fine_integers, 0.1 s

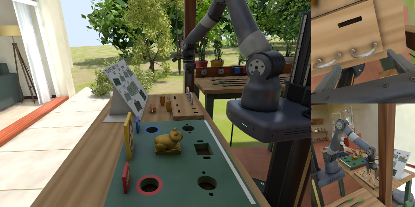R 248 -415 120, 0 0 -100, -15 -99 0, 102. Base. Camera 599 677 393, -12 -93 -34, -99 14 -5
24813,-41463,11952,-31297,2342,39,10216,0,0,0

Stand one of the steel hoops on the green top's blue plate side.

24730,-41536,11217,-31297,2344,35,10216,5,2,0
